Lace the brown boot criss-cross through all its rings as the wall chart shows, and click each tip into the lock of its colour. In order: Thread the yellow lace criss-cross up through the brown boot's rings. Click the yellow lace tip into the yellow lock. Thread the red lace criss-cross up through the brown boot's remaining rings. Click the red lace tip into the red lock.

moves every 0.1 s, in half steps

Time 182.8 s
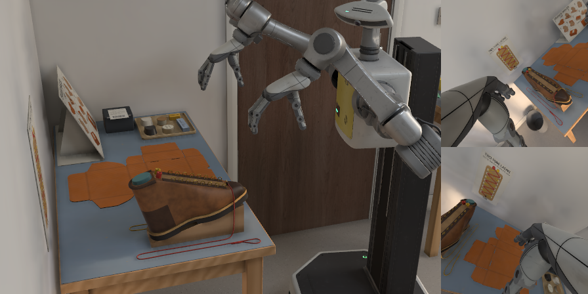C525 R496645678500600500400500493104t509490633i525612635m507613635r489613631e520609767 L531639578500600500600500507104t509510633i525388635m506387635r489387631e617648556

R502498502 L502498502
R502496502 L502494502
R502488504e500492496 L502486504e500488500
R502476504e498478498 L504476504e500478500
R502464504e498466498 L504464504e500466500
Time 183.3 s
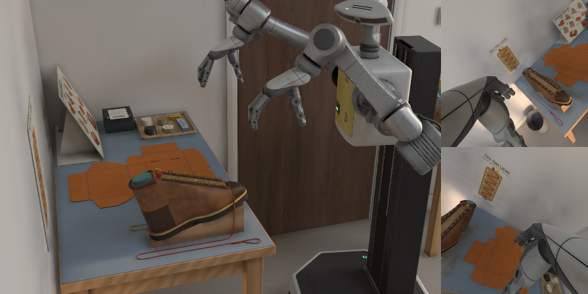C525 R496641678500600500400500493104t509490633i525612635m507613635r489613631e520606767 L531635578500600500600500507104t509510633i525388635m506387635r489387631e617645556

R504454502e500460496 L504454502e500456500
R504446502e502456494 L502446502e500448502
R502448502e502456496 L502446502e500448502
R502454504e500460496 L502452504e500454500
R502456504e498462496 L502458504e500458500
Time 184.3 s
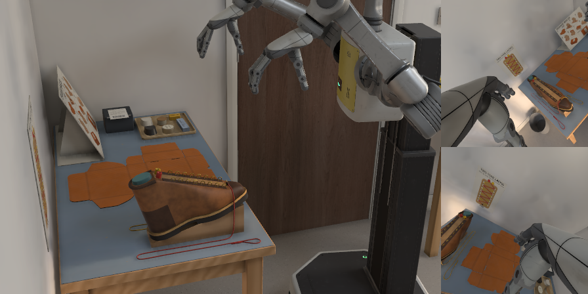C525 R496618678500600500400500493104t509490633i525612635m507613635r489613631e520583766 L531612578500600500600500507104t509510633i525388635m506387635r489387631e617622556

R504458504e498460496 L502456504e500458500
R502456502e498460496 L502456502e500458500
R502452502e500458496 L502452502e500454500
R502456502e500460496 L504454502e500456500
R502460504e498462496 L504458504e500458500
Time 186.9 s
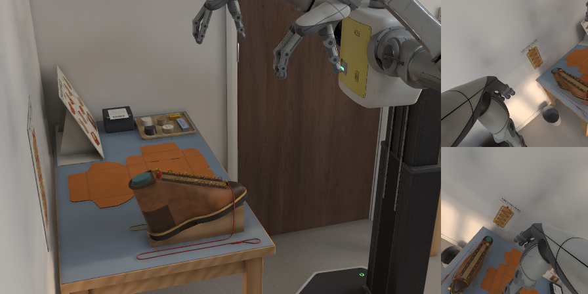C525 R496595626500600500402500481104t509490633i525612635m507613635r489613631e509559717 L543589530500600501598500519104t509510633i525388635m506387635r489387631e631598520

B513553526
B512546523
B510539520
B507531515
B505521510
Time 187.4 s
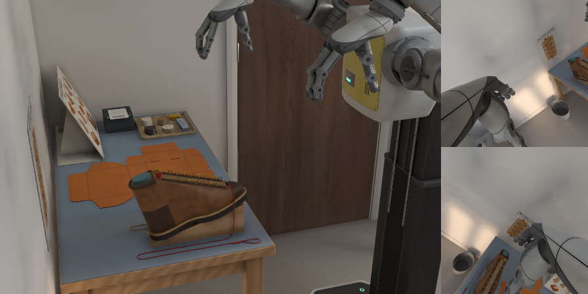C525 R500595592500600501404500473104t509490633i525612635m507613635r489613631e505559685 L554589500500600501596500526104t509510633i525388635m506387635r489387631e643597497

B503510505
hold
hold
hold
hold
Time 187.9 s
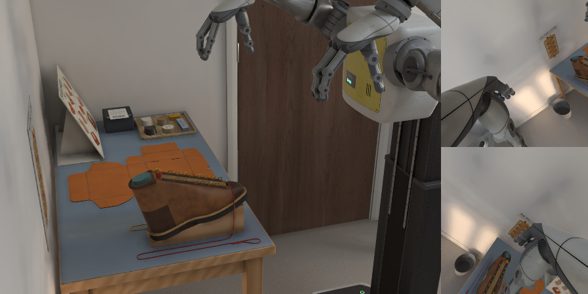C525 R500595590500600500404500473104t509490633i525612635m507613635r489613631e505559681 L555588499500600500596500527104t509510633i525388635m506387635r489387631e644597495

hold
hold
hold
hold
hold
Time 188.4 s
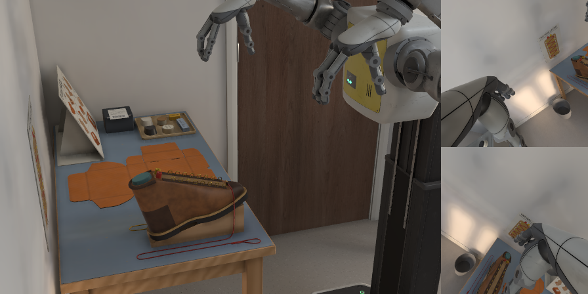C525 R501595589500600500404500473104t509490633i525612635m507613635r489613631e505559680 L555589497500600500596500527104t509510633i525388635m506387635r489387631e644598494

hold
hold
Li498500500m499513500r500505501
Li495500500m498542489r499529498
Li493500500m500559463r499563474
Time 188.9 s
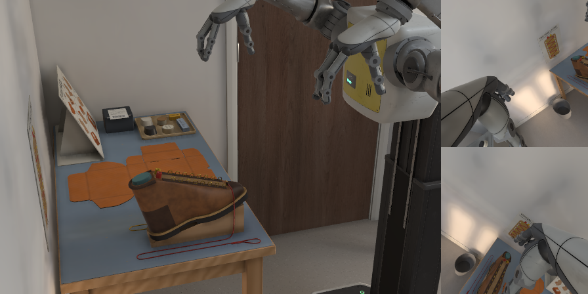C525 R501595589500600500404500473104t509490633i525612635m507613635r489613631e505559680 L555589498500600500596500527097t509510633i523388635m505407634r488398632e644598495

Li494500500m501546449r500561447
Lm502521460r506533450
Lr502507469
Lm500501495r500501491
Lm500500498r500500495
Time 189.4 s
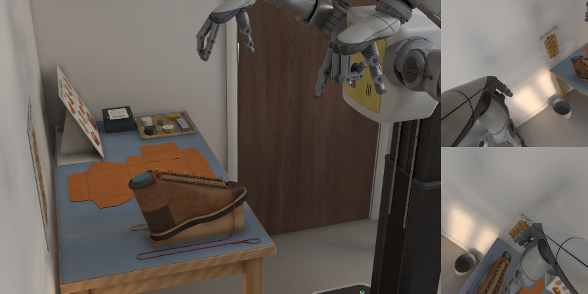C525 R501595589500600500404500473104t509490633i525612635m507613635r489613631e505559680 L555589498500600500596500527074t509510633i517388634m506453581r490457574e644598495

hold
Ri498500500m499486499r500495501
Ri495500500m498458489r499471498
Ri493500500m499441463r499437474
Ri494500499m501454449r500440447
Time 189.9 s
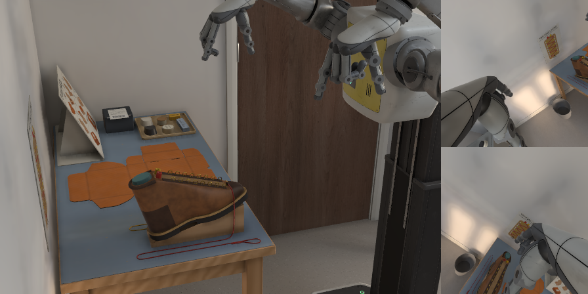C525 R501595589500600500404500473084t509490633i520612635m505568621r484576627e505559680 L555589498500600500596500527074t509510633i517388634m506453580r490457572e644598495

Rm501479460r506467450
Rr502493469
Rm501499495r500499491
Rr500500494
hold
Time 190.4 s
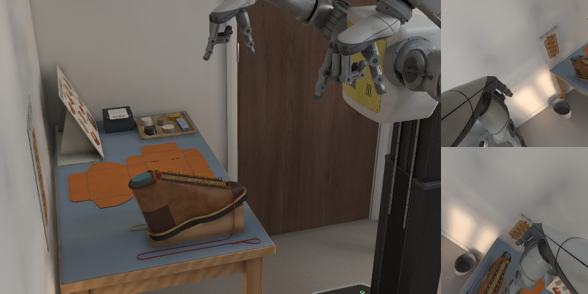C525 R501595589500600500404500473071t509490633i517608636m507547581r490543574e505559680 L555589498500600500596500527074t509510633i517388634m506453580r490457572e644598495

R504500502498500498500
R508504496492500494500
R516510486486500488500e492516500
R523516477479500481500e490522500
R531518471471502471500e484532506
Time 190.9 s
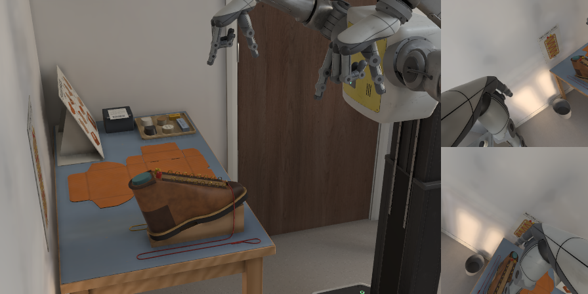C525 R504597585508599491404506472071t509490633i517608636m507547580r490543571e504562681 L555589498500600500596500527074t509510633i517388634m506453580r490457572e644598495

R539518465463504463500e480542511
R549514461457506455500e478550513
R561514454454512443500e478556511
R571512452454516431500e478564507
R579506452454522419500e478572507
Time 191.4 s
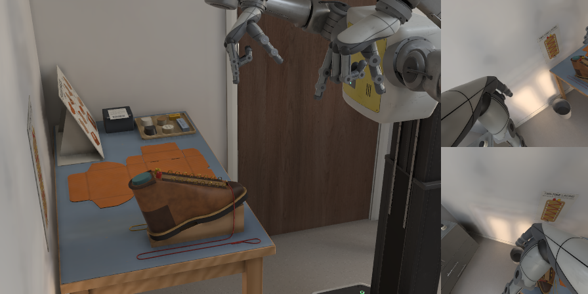C525 R517601573541581459409532473071t509490633i517608636m507547580r490543571e499574684 L555589498500600500596500527074t509510633i517388634m506453580r490457572e644598495

R581494456454526407500e478582511
R575478462457532393500e480588513
R563462470463534381500e482596514
R543448479469536367500e486604514
R518442488474538357500e490606514
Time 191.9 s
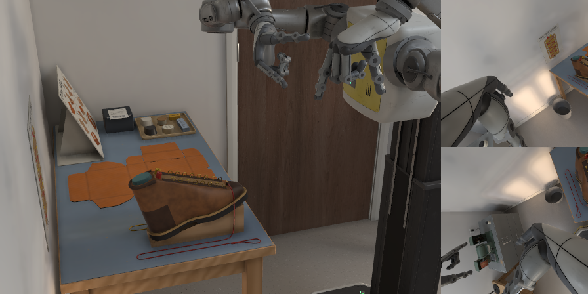C525 R537591560562494422470591470071t509490633i517607636m507547580r490543571e494595687 L555589498500600500596500527074t509510633i517388634m506453580r490457572e644598494

R486444498480536346500e497612520
R454452507484534336500e503616520
R424470516488532330500
R403496525489528326500
R387526533487524320500
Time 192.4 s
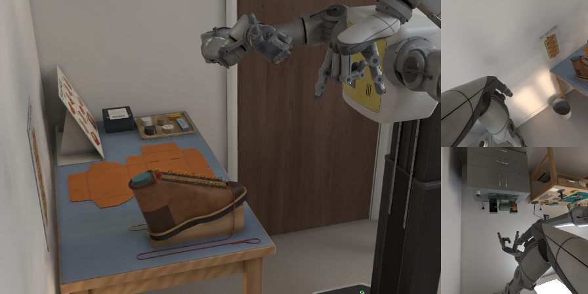C525 R519579561477448418576543452071t509490633i517607636m507547580r490543571e495619694 L555589498500600500596500527074t509510633i517388634m506453580r490457572e644598495

R379562539485524320500e533630521
R379596545483524322500e539622523
R389624551479526326500e543614523
R407648556478532333500e547608523
R430668564478538339500e551600523
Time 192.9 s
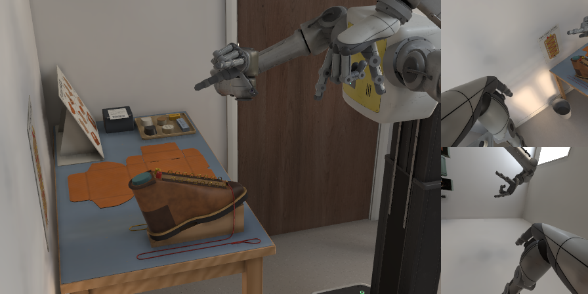C525 R488609573431527432528425441071t509490633i517607636m507547580r490543571e504648702 L555589498500600500596500527074t509510633i517388634m506453580r490457572e644598495

R452678571478544349500e555592527
R458676593479554367500e561588534
R453660625483564390500e567586546
R452644651488568412500e573580554
R462630659494568428500e573570554
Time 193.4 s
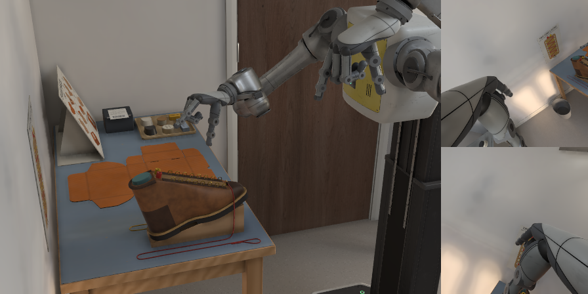C525 R476655601465577446421445472071t509490633i517607636m507547580r490543571e521671714 L555589498500600500596500527074t509510633i517388634m506453580r490457572e644598495

R480620657496564438500e571558550
R498612646499560446500e569550544
R510600636501556452500e565542538
R519586622503550458500e557532533
R525572607505542466500e551524529
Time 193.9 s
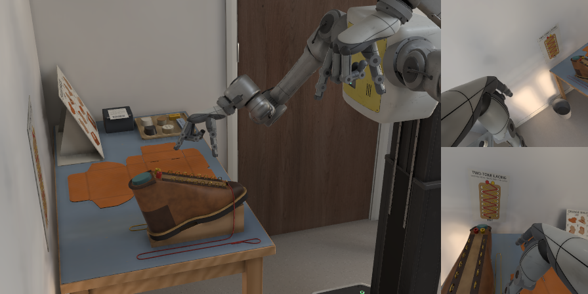C525 R476683637481588457403489520071t509490633i517607636m507547580r490543571e539684727 L555589498500600500596500527074t509510633i517388634m506453580r490457572e644598495

R524558591505536472500e543518523
R524546573505530478500e532514517
R519532556504522484500
R513520538504514490500
R507510520
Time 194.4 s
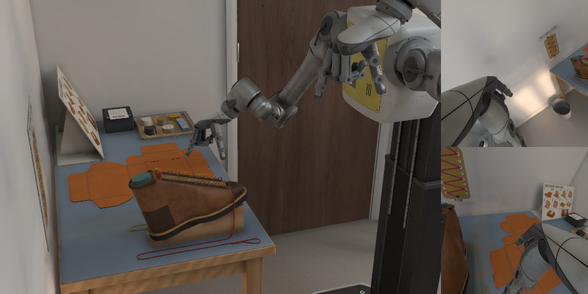C525 R482694655488592462410506542071t509490633i517607636m507547580r490543571e549688732 L555589498500600500596500527074t509510633i517388634m506453580r490457572e644598495

R504502508502502498500
hold
hold
R500498502
hold
hold
R502498504
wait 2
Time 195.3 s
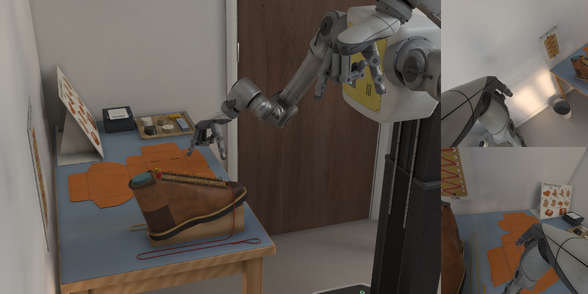C525 R482695656489592463410506543071t509490633i517607636m507547580r490543571e549688732 L555589498500600500596500527074t509510633i517388634m506453580r490457572e644598495

hold
L502500502
L496510500500498500500
L486528494502492500500e496514498
L476550491504488500500e486534494
L464572489506484500500e482546494
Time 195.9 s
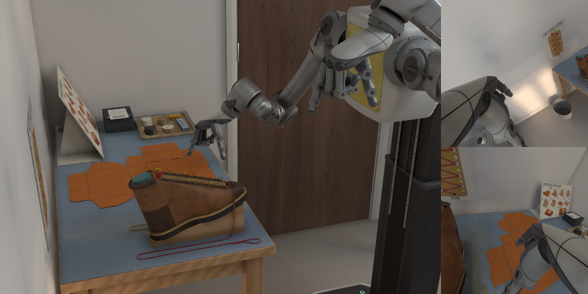C525 R482694656489592463410506543071t509490633i517607636m507547580r490543571e549688732 L551597496500600503594499533074t509510633i517388634m506453580r490457572e643602494

Re496498500 L454594491506482500500e476560495
L442612502508482500500e468574495
Re500492500 L432624518506484502500e462580499
L425638538506486504500e458590503
R502496502 L420638562506488506500e450592509
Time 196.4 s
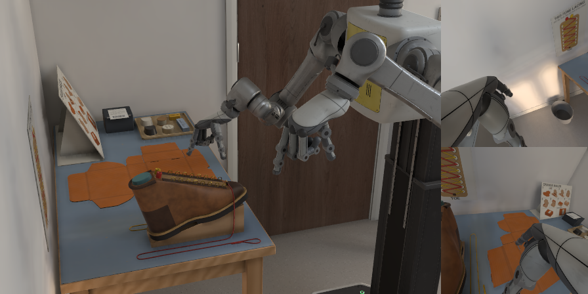C525 R482695655489592463410506543071t509490633i517607636m507547580r490543571e548688732 L534629500500600510588496547074t509510633i517388634m506453580r490457572e634620493

L418640590506494508500e438604518
L417630618506500512500e435600524
L420618644508504514500e431596530
L430600662510510518500e431588536
L443580676513514520500e433582542
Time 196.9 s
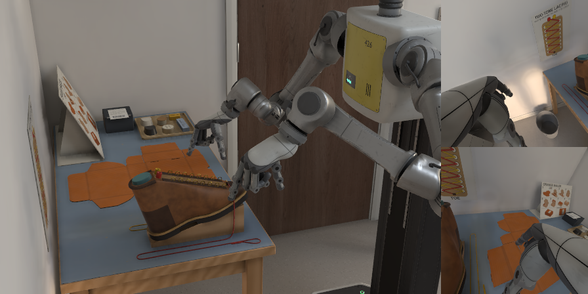C525 R482695656489592464410506543071t509490633i517607636m507547580r490543571e549688732 L513660534490598517590501544074t509510633i517388634m506453580r490457572e617644500

L459562681515516520500e437574544
L473544677515516520500e441562544
L486528662516518518500e449550539
L496514642516518516500e457540535
L503508616514514512500e465532531
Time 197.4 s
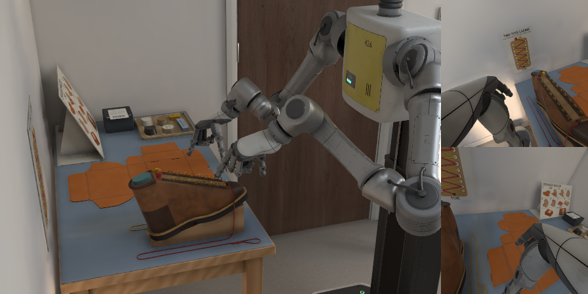C525 R482695656489592463410506543071t509490633i517607636m507547580r490543571e549688732 L507669576480593531594510531074t509510633i517388634m506453580r490457572e602659510

L506502584510510510500e475522523
L507500552506508506500e486514514
L505498524e494506506
Le496500502
L502498502502500500500
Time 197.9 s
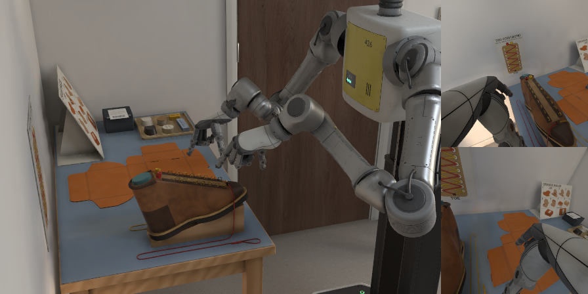C525 R482694656489592463410506543071t509490633i517607636m507547580r490543571e549688732 L508670586478591535595512528074t509510633i517388634m506453580r490457572e599662514

L502498500
Rt500502500i499503499 Lt500498501i499502501
R502504500500504500500t501506501i500499500 L500506504t501494501i500508501
R504510498500510500500t501508501i500496500 L496520510t502491501i500512501
R504522494500520498500t502510500i500493499 L492536516500500502500t502490500i500512500
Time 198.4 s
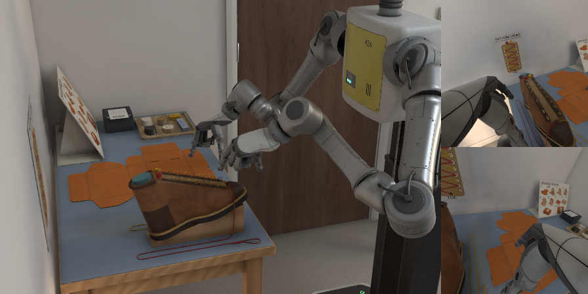C525 R482696655487592464412506548061t510497634i516601637m507547580r490543571e549688731 L507672587478591536595512528062t510504634i516399635m506453580r490457572e599663515

R506532492498528498500t502510500i500496499 L491550522i500510499
R508540488498534498500t502510498i500497498 L489558524i500510495
R510546484498536496500t502510495i500496499 L489554522t501498499i500510492
R509552480500538496500t503510492i500493496e518520441 L493544520t501495499i500510490e501524522
R511556474500538498500t503510490i500490493e516518438 L494530516t502491496i500509493e500514514
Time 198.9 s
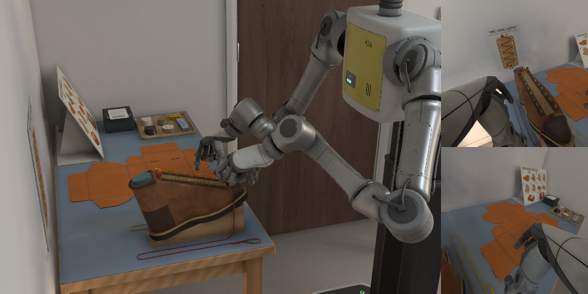C525 R483708651479592468432510573038t513515627i516592633m507547580r490543571e555694718 L504686592478591536595512528043t511494633i517417625m506453580r490457572e600672522

R513556468500538498500t502509493i500490490e520516433 L496516508t502490493i500509497
R513558468498538496500t502509497i500491492e522514429 L500506504t502490490i501510499
R513556468498536498500t501507499i500491495e520510433 Lt502491492i501510500
R513552472500532498500i501490499e516508440 Lt502490495i501511500
R509546476500524498500i501490500e513504452 Lt502492499i501505500
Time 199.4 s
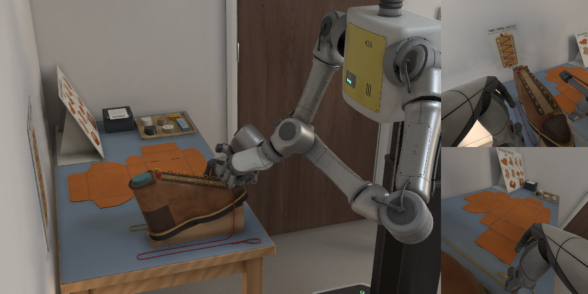C525 R486723643472593475459512590019t516526622i517575624m507547580r490543571e560698701 L504688593478591536595512528019t515478622i518432624m506453580r490457572e600673523

R507542478500514498500t500502500i501490500e509502468 Lt501493500i501505500
R508536482t501503500i501494500 Lt501494500
R508530486t501506500i501495500 Lt501494500
R506520492498500500500t501504500 Lt501495500
Rt501504500 Lt501495500
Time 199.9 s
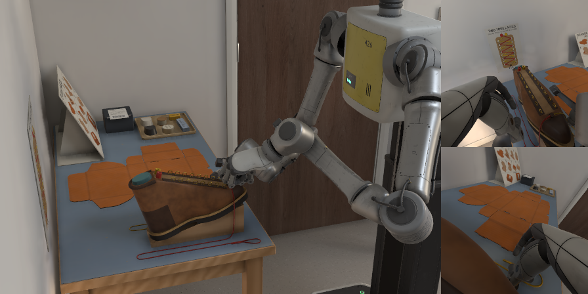C525 R487732639471593476463512592009t516531622i519566624m507547580r490543571e563698695 L504687593478591536595512528009t517468622i519434624m506453580r490457572e600673523

Rt501504500i500499500 Lt501495500
R500498502t501504500 Lt500498500i500502499r500499499
Rt500502500i500497499 Lt500496499i500506498m500500498r500499498
Rt500505499i501493497m500500497r500501498 Lt500499500i500501500m500500501r500500499
Rt500500501i500499500m500501500r500501500 Li499498500m500500501r500500501
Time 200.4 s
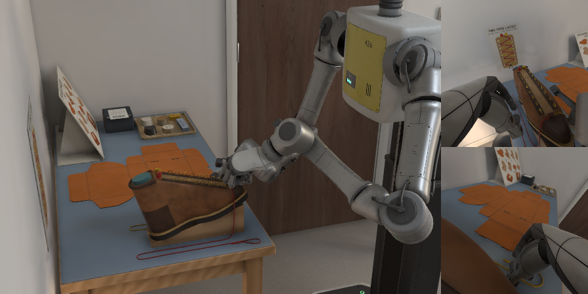C525 R487731639471593476462512592001t517537622i519562622m507547579r490544570e563698696 L504688593478591536595512528003t517464622i519437623m507454579r490456571e600673523

Rt500500501i499502501r500500501 Lr500500501
Rm500500502 Li500499500
hold
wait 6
L502496504
hold
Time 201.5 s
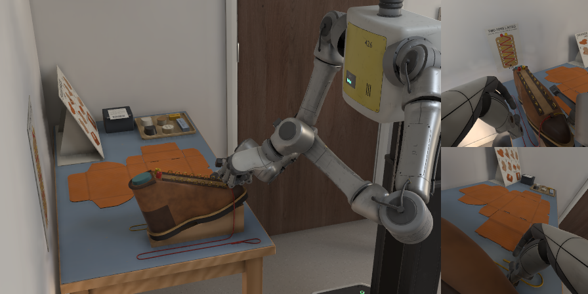C525 R487731639471593476462512592004t517536623i518565624m507547580r490543571e563698696 L504687593478591536595512528004t517464622i519435624m507453580r490456571e600673523

hold
R502500502
R504510502496500500500
R504522504494498498500
R504520504
R504514504 L502498502
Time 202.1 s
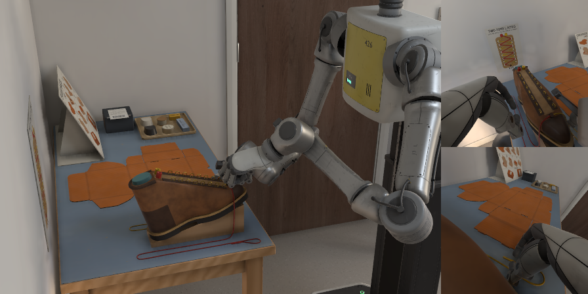C525 R488735639472592473462515591004t517536623i518565624m507547580r490543571e564699697 L504687593478591536595512528004t517464622i519435624m507453580r490456571e600673523

R502508502498500500500
R502506502
hold
R502502502i500501500
hold
hold
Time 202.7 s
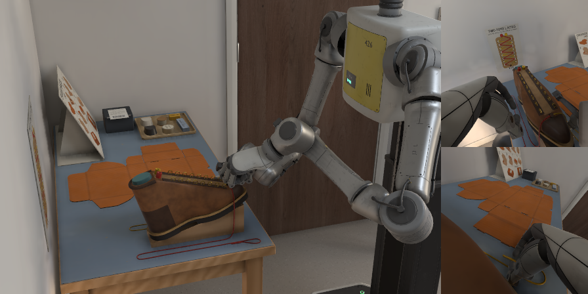C525 R488736639472592473462516591003t517536623i519564623m507547580r490543571e565699697 L504687593478591536595512528004t517464622i519435624m507453580r490456571e600673523

Rt501503499i500500501
Rt501506499i500497501
Rt501506500
Rt501504500i500496501
Rt500504500i500496500
Rt501504500i501496500
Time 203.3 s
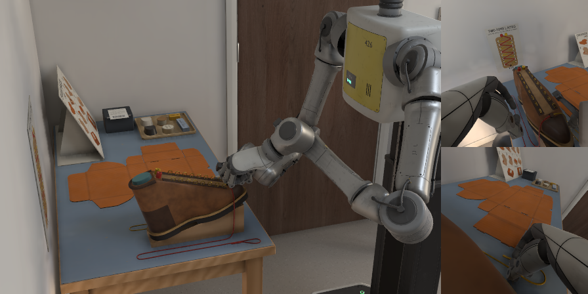C525 R488737639472592473462516591000t518543622i519559623m507547580r490543571e565699697 L504687593478591536595512528004t517464622i519435624m507453580r490456571e600673523

Rt500501500i500498500
Rt500502499i500498499m500500499r500500499
Rt500504498i500497498m500500497r500500497
Rm500500496
Rt501506498i501495498r500500497
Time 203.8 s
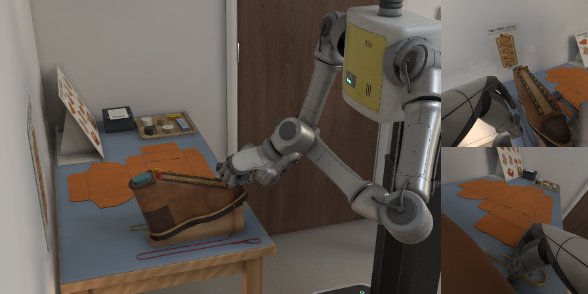C525 R488737639473592473462516591000t519544622i519558623m507547578r490543569e565699697 L504687593478591536595512528004t517464622i519435624m507453580r490456571e600673523

Rt500503499i500498499m500500497r500500497
R500490502m500500497r500500497
R500482502m500500497r500501498
R500474502
R500468506e488496500
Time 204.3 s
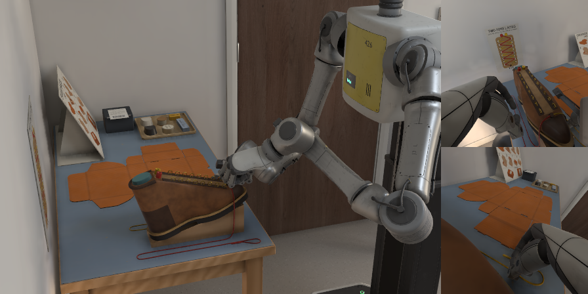C525 R488734639472592472462516591000t519544622i519558623m507547573r490544565e565699697 L504687593478591536595512528004t517464622i519435624m507453580r490456571e600673523

R500448510e482494502
R498430512502498502500e480494503
R498424512502490504500i500497499e476492511
R498428510504478508500t500504499m500501499r500501499
R500448504506470512500i501496498
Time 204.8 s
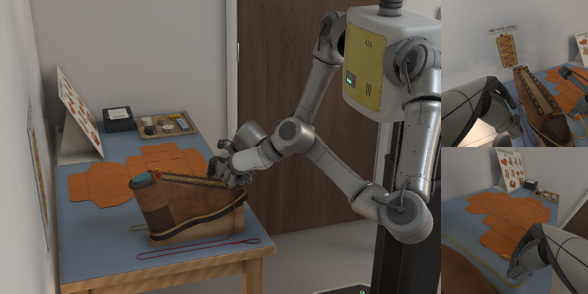C525 R487717641472592472454513588000t519544622i519558623m507547573r490545565e560697700 L504687593478591536595512528004t517464622i519435624m507453580r490456571e600673523

R502470500508468514500t500505498i501495498m500501498r499501498
R504482498508466514500t500506497i501494497m500500497r499501497
R504482498508464514500t500504498i500496498
R504482498506464514500t500503499i500498499m499500500r500499500e479488553
R504482498506466514500m499500502r500499502
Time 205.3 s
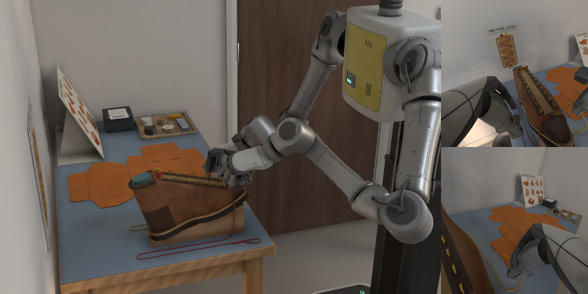C525 R488711640469590470429499570000t519544622i519558624m507548570r489546562e556696712 L504687593478591536595512528004t517464622i519435624m507453580r490456571e600673523

R502482498506466514500i500497498
R502482498506466514500 L500498504
R504482498506466514500 L496498516500500498500
R504482498506464514500t500504498i501496498e477476555 L491498530500498496500
R502480500506464514500t500505498i501495498m500500499r500500499e473472555 L481496547498498494500
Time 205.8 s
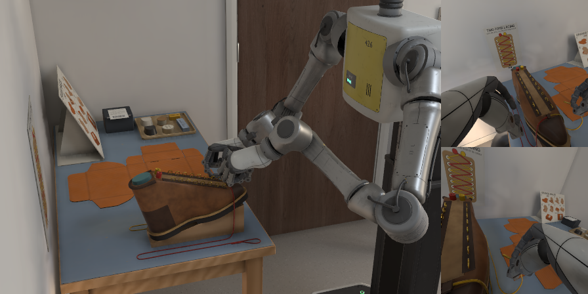C525 R488706639468589467411485544000t519544622i519558623m507548571r489545564e552691725 L503687596479591536595511528004t517464622i519435624m507453580r490456571e597674525

R502482500506466514500t500505498m500501498r500501498e475472553 L476496561496500494500
R502482500506466514500t500506497i501494497 L472496573496500492500
R504482498506464514500t500506497m500501498r500501498 L470502573496500490500
R504482498506464514500t500507497i501493497 L476518559
R504480498506466514500t500507497 L485532540
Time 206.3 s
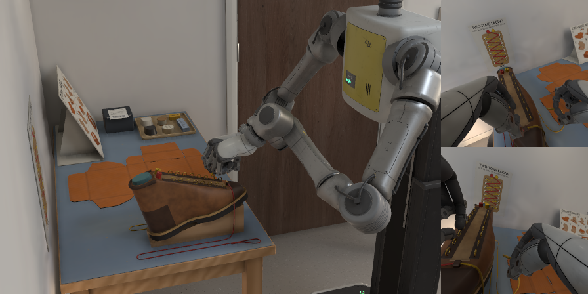C525 R488702638468587463405471513000t519544622i519558624m507549569r489546561e546684738 L496689612485593533596505528004t517464622i519435624m507453580r490456571e580677539

R504480496506466514500e473458545 L495534522e496510518
R504482494506464514500 L498524510500500500500
R502482496506466512500 L500512504
R502484496506472512500
R506488488504478510500
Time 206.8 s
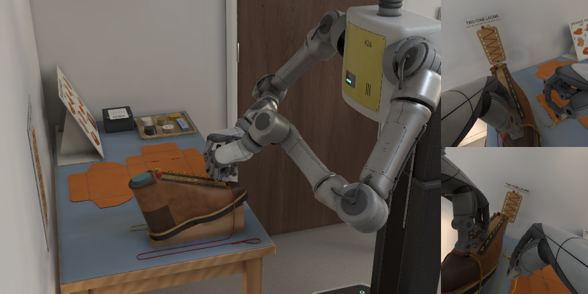C525 R489698637469586460410460483000t519544622i519558624m507549568r489546561e541674748 L494694616486593533596505528004t517464622i519435624m507453580r490456571e580678541

R507492478502484506500 L504498498
R509496470t500505498i501495498
R511500466500496500500t500503499i500497499m500499501r500500501e485508472
R511502468m500499503r500499502e487510470
R509500474r500499503e491510472
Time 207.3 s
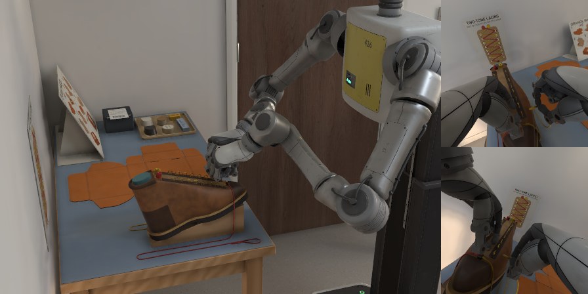C525 R491697630470586458413458475000t519544623i519558624m507548569r489546562e538675744 L495695616485593533596505528004t517464622i519435624m507453580r490456571e580678541

R508500484m500500503e496506482
hold
R502498500
hold
Rm500500501r501499501
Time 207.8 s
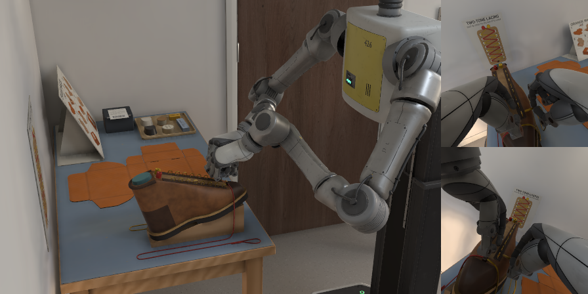C525 R491697627470586458413458475000t519544623i519558624m507548572r489545564e537676742 L495694616485593533596505528004t517464622i519435624m507453580r490456571e580678541

hold
hold
R504500498 L502498498
hold
hold
